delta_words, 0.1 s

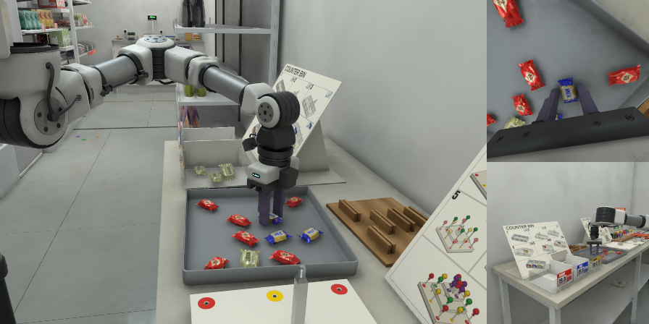R 65 379 709, -1 100 1, 66 0 75, 36. Base. Camera 1247, 1 35 94, 100 -2 0

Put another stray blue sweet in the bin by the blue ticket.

R right 0 close 12
